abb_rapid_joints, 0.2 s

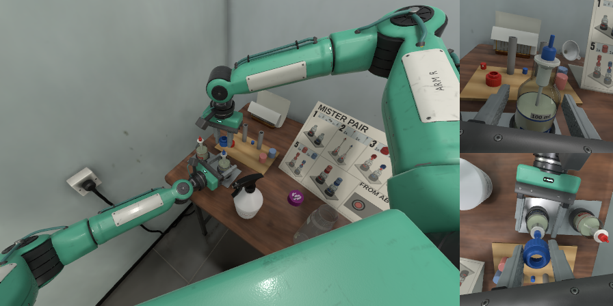R joints 106 34 -115 105 99 -72 -72, 564 -148 198, 0 0 -100, 67 75 -1, 33. L joints 47 20 -86 90 118 9 113, 571 -157 72, 44 -89 -13, -90 -44 0, 72. Torso joints 630. Base. Head -18 49. Camera 129 -25 667, 62 -20 -76, -31 -95 0
T_ROB_R: MoveAbsJ [105.8,34.2,-115.3,104.8,98.9,-71.5,-72.0], vmax, fine, tool0;
T_ROB_R: g_MoveTo 33.0;
T_ROB_L: MoveAbsJ [47.1,20.0,-85.9,89.8,117.8,9.1,112.5], vmax, fine, tool0;
T_ROB_L: g_MoveTo 71.9;
Set_torso [630.3];
Set_base [0.0,0.0,0.0];
Set_head [-18.3,49.4];

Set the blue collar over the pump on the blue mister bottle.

T_ROB_R: g_MoveTo 0.3;
T_ROB_L: MoveAbsJ [47.1,19.4,-85.9,89.1,117.9,9.2,112.5], vmax, fine, tool0;
Set_base [0.0,-0.1,0.0];
